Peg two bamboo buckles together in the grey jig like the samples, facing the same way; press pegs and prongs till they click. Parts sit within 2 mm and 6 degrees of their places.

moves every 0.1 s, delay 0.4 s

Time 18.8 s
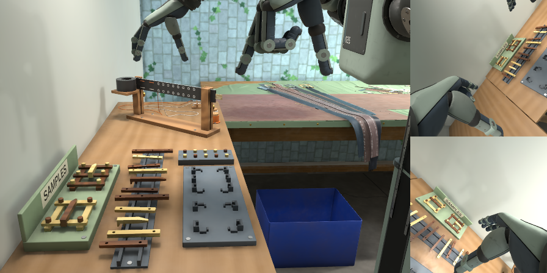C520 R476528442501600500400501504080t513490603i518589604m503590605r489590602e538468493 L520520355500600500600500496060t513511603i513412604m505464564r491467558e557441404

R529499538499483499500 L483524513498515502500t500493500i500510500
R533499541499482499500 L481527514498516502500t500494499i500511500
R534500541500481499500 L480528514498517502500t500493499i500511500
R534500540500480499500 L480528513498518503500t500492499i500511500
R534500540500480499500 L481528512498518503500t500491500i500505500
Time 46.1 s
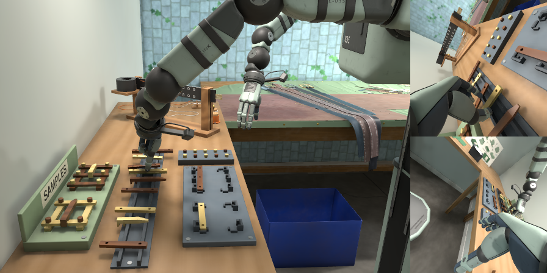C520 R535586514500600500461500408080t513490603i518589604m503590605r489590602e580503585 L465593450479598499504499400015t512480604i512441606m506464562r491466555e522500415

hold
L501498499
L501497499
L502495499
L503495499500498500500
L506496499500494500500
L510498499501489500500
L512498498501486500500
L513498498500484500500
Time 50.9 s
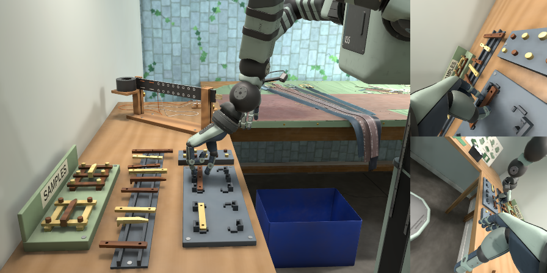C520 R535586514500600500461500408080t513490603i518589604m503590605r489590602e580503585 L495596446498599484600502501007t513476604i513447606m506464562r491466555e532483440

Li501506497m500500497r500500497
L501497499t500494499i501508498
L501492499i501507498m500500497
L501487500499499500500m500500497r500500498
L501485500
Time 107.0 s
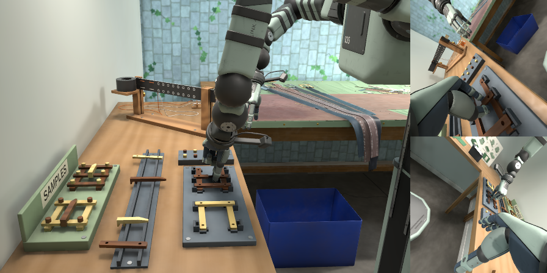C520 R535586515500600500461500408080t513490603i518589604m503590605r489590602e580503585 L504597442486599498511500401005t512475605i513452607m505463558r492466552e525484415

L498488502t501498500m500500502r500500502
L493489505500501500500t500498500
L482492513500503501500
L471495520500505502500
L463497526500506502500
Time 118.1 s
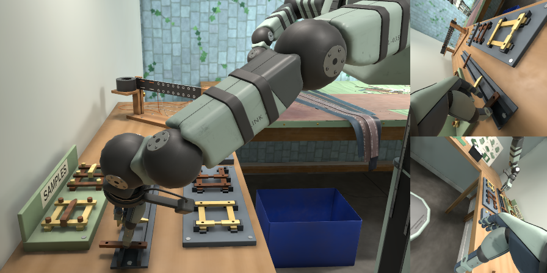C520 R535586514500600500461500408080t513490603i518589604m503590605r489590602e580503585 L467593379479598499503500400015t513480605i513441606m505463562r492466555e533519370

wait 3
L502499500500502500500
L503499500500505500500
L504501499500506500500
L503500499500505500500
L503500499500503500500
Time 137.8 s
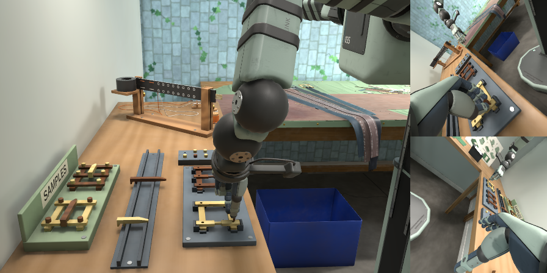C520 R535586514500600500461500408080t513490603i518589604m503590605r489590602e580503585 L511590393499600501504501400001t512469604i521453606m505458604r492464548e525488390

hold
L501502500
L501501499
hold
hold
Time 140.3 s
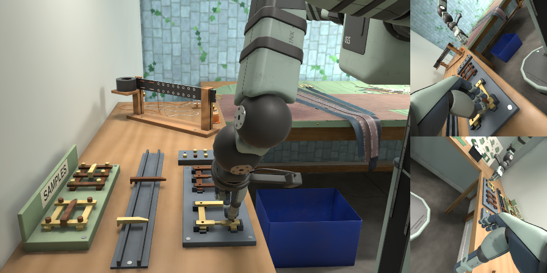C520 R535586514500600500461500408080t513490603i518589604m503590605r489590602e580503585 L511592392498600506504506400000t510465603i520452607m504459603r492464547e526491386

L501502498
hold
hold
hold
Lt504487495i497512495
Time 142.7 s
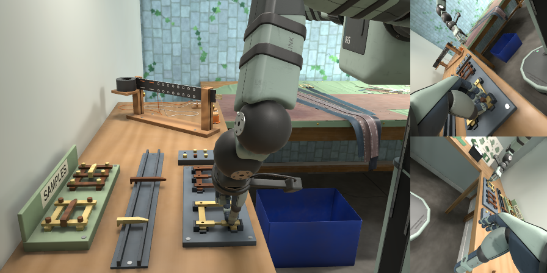C520 R535586514500600500461500408080t513490603i518589604m503590605r489590602e580503585 L511594392498600506504506400002t510468603i520449607m504457603r492464547e525492385

L501495500r500501504
L501491500m500499501r500500503
L500488504m500499500
L499488509t501501500
L496491522
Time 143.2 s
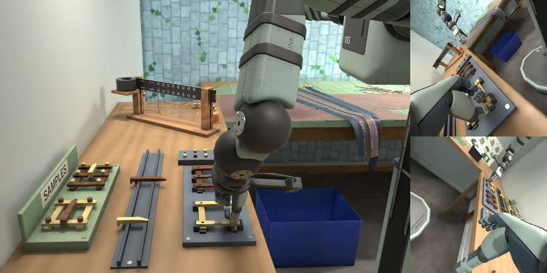C520 R535586514500600500461500408080t513490603i518589604m503590605r489590602e580503585 L511594392498600506504506400015t512474604i520445606m505448605r492466553e525492385

L493494535
L490497545499501500500
L489498549
L489499551499500500500
L490499551499500500500
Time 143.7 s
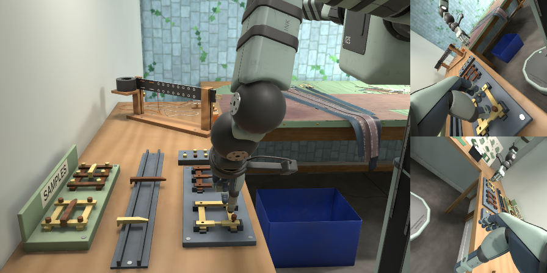C520 R535586514500600500461500408080t513490603i518589604m503590605r489590602e580503585 L509589399498600506504506400016t513475604i520446606m505447605r492466555e525487389

L490499551499500500500
L489499550499500500500
L489500550499500500500
L489500550499500500500
L489499550499500500500
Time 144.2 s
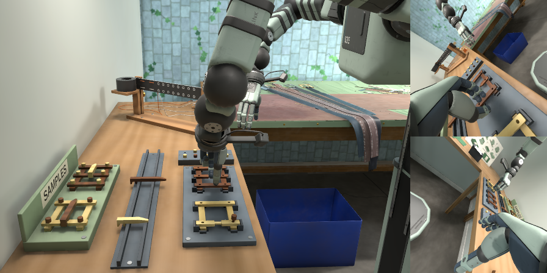C520 R535586514500600500461500408080t513490603i518589604m503590605r489590602e580503585 L503588425498600503503503400016t513475604i520446606m505447605r492466555e524484407

L489499550499500500500
L489501548
L490504545499500500500
L492507537
L494509528
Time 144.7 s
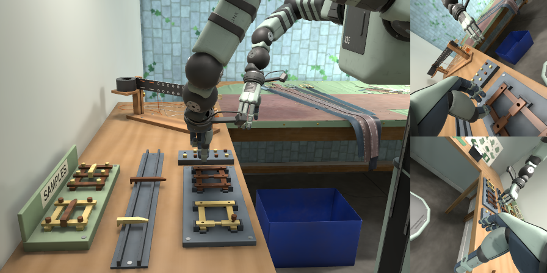C520 R535586515500600500461500408080t513490603i518589604m503590605r489590602e580503585 L497588453499600501503501400016t513475604i520446606m505447605r492466555e526484424

L496508517
L499506507
L501503502
hold
L501499499
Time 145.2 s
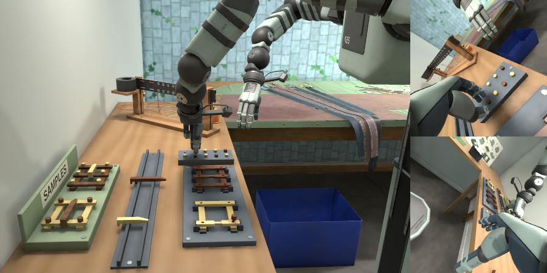C520 R535586515500600500461500408080t513490603i518589604m503590605r489590602e580503585 L492592473500600499503499400016t513475604i520446606m505447605r492466555e528490433

hold
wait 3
L501501499
L500504498
L500506498500499500500
L500507498
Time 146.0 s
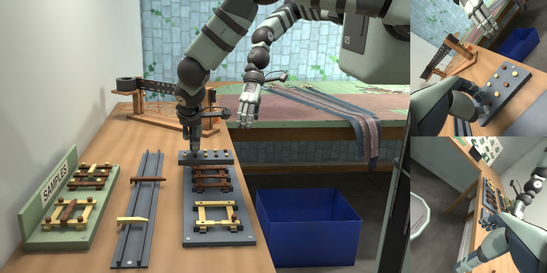C520 R535586514500600500461500408080t513490603i518589604m503590605r489590602e580503585 L492593475499600500503500400016t513475604i520446606m505447605r492466555e528492434

L501506499
L501503499
L501501499
hold
hold
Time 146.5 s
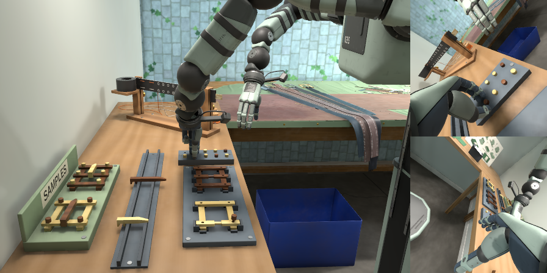C520 R535586514500600500461500408080t513490603i518589604m503590605r489590602e580503585 L492596474500600499504499400016t513475604i520446606m505447605r492466555e527494434

Lt500498500i500504500m500503500
L501501498500502500500t500496500i500505500m500504500
L501501498i500506500m500504500
L501501498t500496500i500507499m500505500
Lt500496500i499507499m500505500
Lt500496500i499507499m500505500
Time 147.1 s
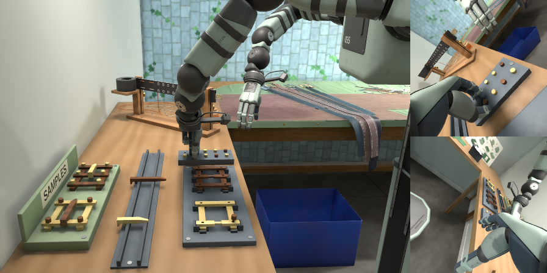C520 R535586514500600500461500408080t513490603i518589604m503590605r489590602e580503585 L492596474499600500504500400014t513475604i520448606m505448605r492466555e527495434

Lt500501500i499501500m500505500
Lt500497499i499503499m500500499
Lt501492498i499505498m500501499r500500498
Lt501492498m500500499
Lt502492498i499506498m500501499r500500497
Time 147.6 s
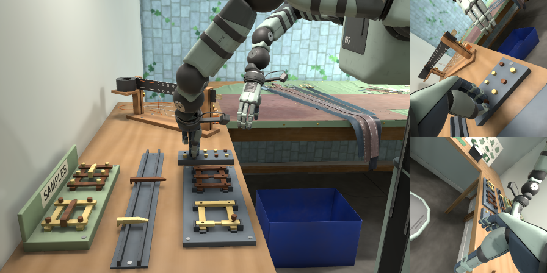C520 R535586514500600500461500408080t513490603i518589604m503590605r489590602e580503585 L491596474499600500502500400004t512471605i521453606m505455605r492466555e527495433

Lm500501499
L502500498r500500498
L502498498r500500498
L502494499
L501487499t503494498i498507497r500499498
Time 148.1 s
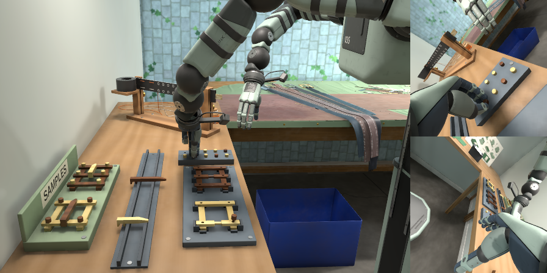C520 R535586514500600500461500408080t513490603i518589604m503590605r489590602e580503585 L491596474499600500502500400001t512469604i521453606m505457604r492466553e527495433

L501482498
L502480497
L504480491
L507485479r500499499
L511490466
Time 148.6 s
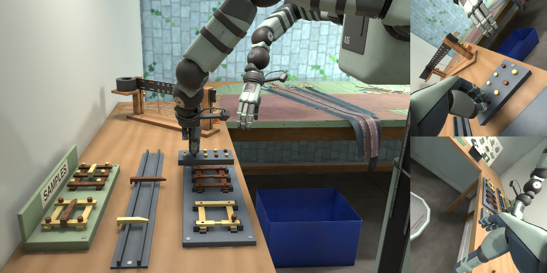C520 R535586514500600500461500408080t513490603i518589604m503590605r489590602e580503585 L491593474499600500502500400001t512468604i521453606m505457603r492466550e527493434

L513495457
L515499453
L515500451
L515500451
L515500452
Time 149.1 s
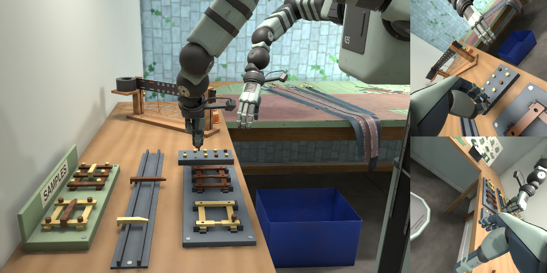C520 R535586515500600500461500408080t513490603i518589604m503590605r489590602e580503585 L495585464499600500502500400001t512469604i521453606m505457603r492464548e529484431

L515500452
L515499452500499500500t504494499i497507498
L515500452
L514503454
L513507459
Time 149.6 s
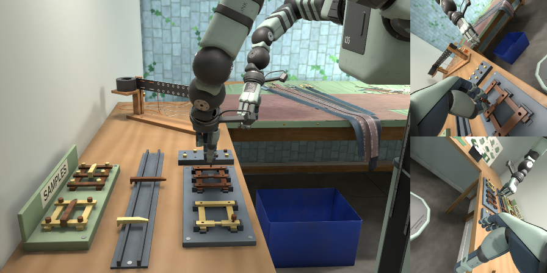C520 R535586514500600500461500408080t513490603i518589604m503590605r489590602e580503585 L502585438499600500503500400001t512469604i521453606m505457603r492464548e527480420

L510509467
L507509477
L504507488
L503505495
hold
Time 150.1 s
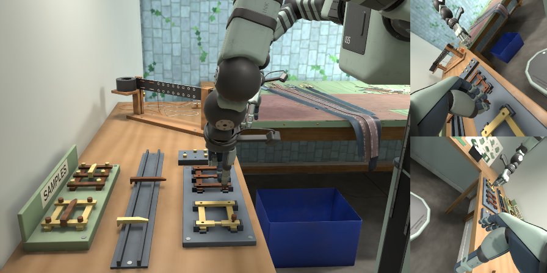C520 R535586514500600500461500408080t513490603i518589604m503590605r489590602e580504585 L509587415499600500503500400002t513469605i520453606m505457603r492464548e525481405

hold
hold
hold
hold
hold
hold
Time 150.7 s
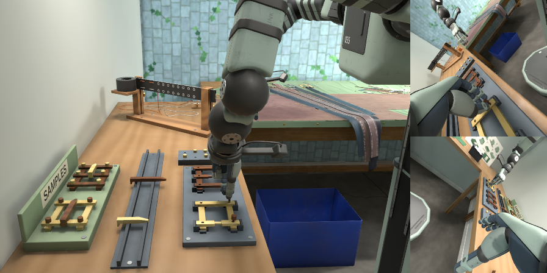C520 R535586514500600500461500408080t513490603i518589604m503590605r489590602e580503585 L510590410499600500503500400002t513469605i520453606m505457603r492464548e524484401

Lt501493497i499507497
hold
L500500500
L500501500
L501502500
L501502499
L501502499
hold
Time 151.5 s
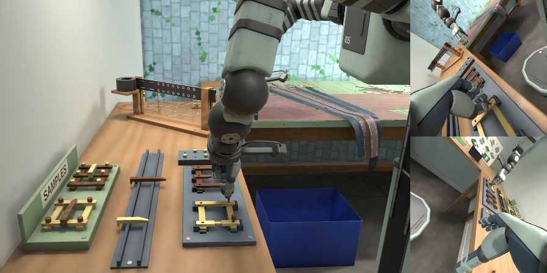C520 R535586514500600500461500408080t513490603i518589604m503590605r489590602e580503585 L510590411499600500503500400001t511469604i520453606m505457603r492464548e524484401

L502501499
hold
hold
hold
Lt502490497i498508498m500502500
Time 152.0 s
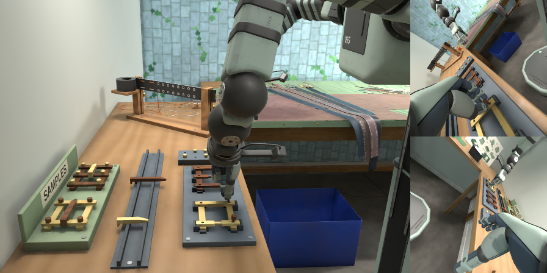C520 R535586514500600500461500408080t513490603i518589604m503590605r489590602e580503585 L510591411499600500503500400001t511469604i520453606m505457603r492464548e524485401

L501500499t503486495i498510496m500504498
L501501498t503486495r500500499
hold
hold
hold
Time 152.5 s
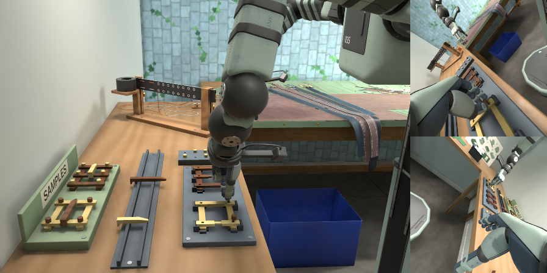C520 R535586514500600500461500408080t513490603i518589604m503590605r489590602e580503585 L510591411499600500503500400000t511468604i520453606m505458603r492464548e524485400

hold
L501501498
hold
hold
hold
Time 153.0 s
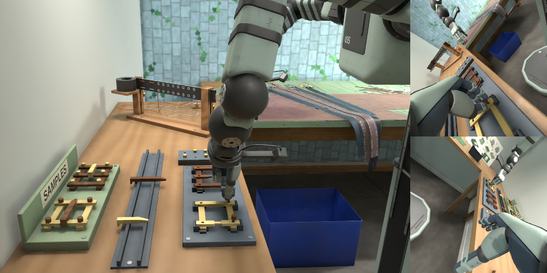C520 R535586514500600500461500408080t513490603i518589604m503590605r489590602e580503585 L510591410499600500503500400000t510467603i521453606m505459603r492464547e524485400

hold
L501501499t504487495
L501503499
L501504499
L500504499i497511496
L500504499
hold
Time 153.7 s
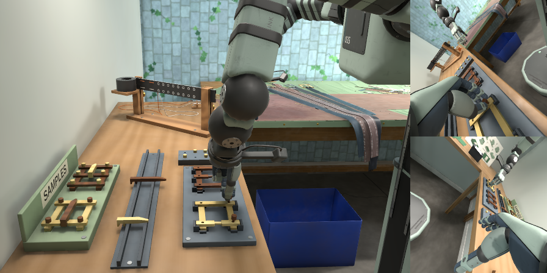C520 R535586514500600500461500408080t513490603i518589604m503590605r489590602e580503585 L510592410499600500503500400000t510466603i521453606m505459603r492464547e524485400

L501502498
hold
hold
hold
Lt502493498i498506498m500502499
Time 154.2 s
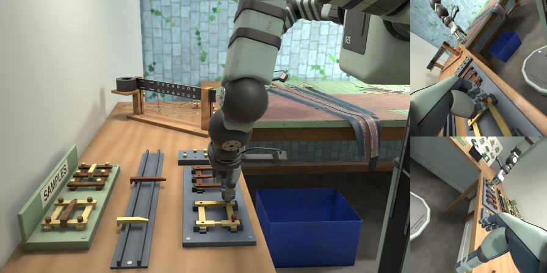C520 R535586514500600500461500408080t513490603i518589604m503590605r489590602e580503585 L510593410499600500503500400000t511466603i522453606m505458603r492464547e524486400

Lt500499500i500501500m500501500
Lt500501500i500499500m500499500
hold
Lt500501500i499499500m500498500
Lt500501500m500498500
Lt500504500i500496499m500494500
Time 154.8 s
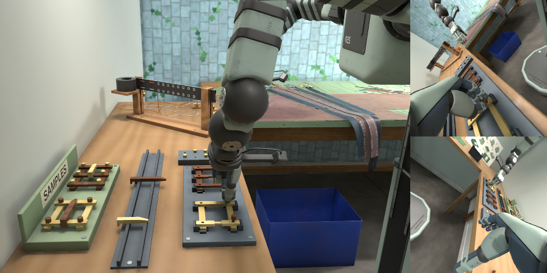C520 R535586514500600500461500408080t513490603i518589604m503590605r489590602e580503585 L510593410499600500503500400000t510466603i522453606m505458603r492464547e524487400

Lt501506500i500494498m500490501r500501503
Lt502505501i499494498m500488502r500502505
Lt502504501i498498500m500494502r500502506
L501497499r500501505
L501494499i499502501m500501501
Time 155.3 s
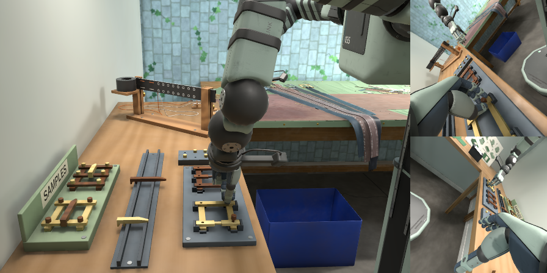C520 R535586514500600500461500408080t513490603i518589604m503590605r489590602e580503585 L510593410499600500503500400003t510468603i522450606m505456603r492464547e524487400

L501491502
L501489506i500501500
L500490515
L498492530
L497496543
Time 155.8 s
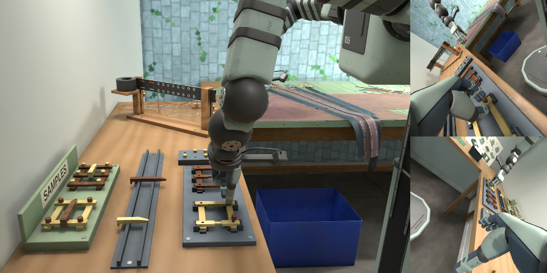C520 R535586514500600500461500408080t513490603i518589604m503590605r489590602e580503585 L510592410499600500503500400016t512474604i520446605m505446605r492467555e524486400

L497498552
L497499555
L497499555r500500501
L497499554500499500500
L497499554
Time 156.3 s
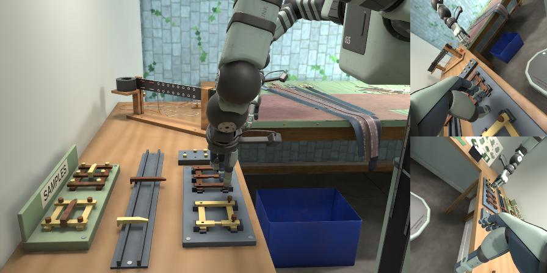C520 R535586514500600500461500408080t513490603i518589604m503590605r489590602e580503585 L509588422499600500503500400015t512474604i520447605m505447605r492466555e525481408

L497501553
L497503551
L498505546
L499508536
L499508524e500510508
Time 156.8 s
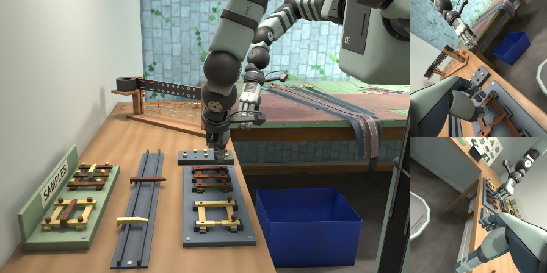C520 R535586515500600500461500408080t513490603i518589604m503590605r489590602e580503585 L507588451500600499504499400015t512474604i520447605m505447605r492466556e528480427

L500507513
L500504504
L501502500
hold
hold
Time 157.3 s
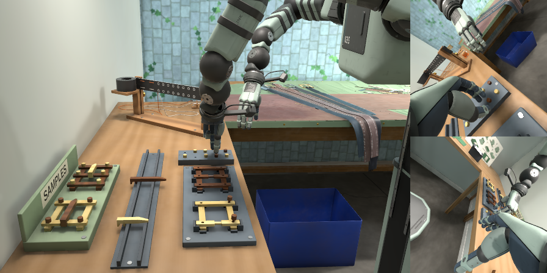C520 R535586515500600500461500408080t513490603i518589604m503590605r489590602e580503585 L506592473500600499504499400015t512474604i520447605m505447605r492466556e531484437

hold
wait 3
L501501499
L501504499
L501506499
L501507499
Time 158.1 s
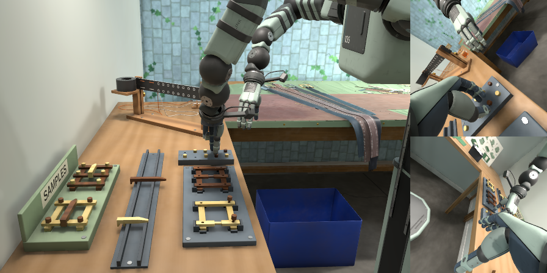C520 R535586514500600500461500408080t513490603i518589604m503590605r489590602e580503585 L505593475499600500504500400015t512474604i520447605m505447605r492466556e531485437

L501506499
L502503499
L501501499
hold
hold
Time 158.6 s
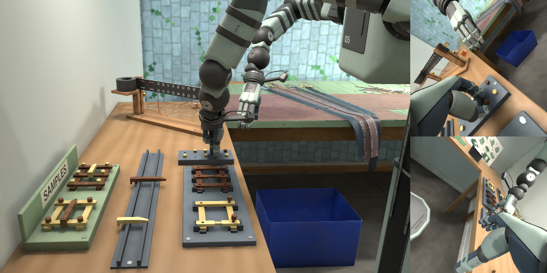C520 R535586514500600500461500408080t513490603i518589604m503590605r489590602e580503585 L505596475500600500504500400015t512474604i520447605m505447605r492466556e530487437

hold
L501501499499501500500t500497500i500503500m500503500
L501501499499502501500t500496500i500505500m500505500
L501501499500502501500t500495500i500505500m500505500
L501501499500501500500t500494500i500506500m500505500
L501501499t500493500i500506500m500505500
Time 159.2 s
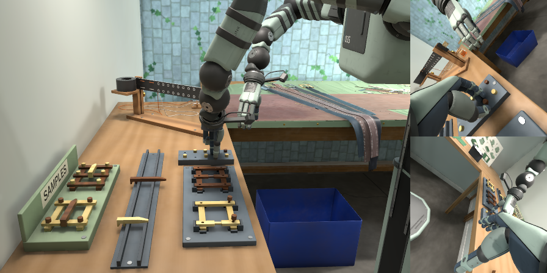C520 R535586514500600500461500408080t513490603i518589604m503590605r489590602e580503584 L505596475499600500504500400015t512475604i520447605m505447605r492466556e530488437

Lt500493500i500506500m500505500
Lt500491499i499501499m500504500
Lt500493498i499504498m500501499
Lt501488496i498505498m500502498r500500498
Li499506498
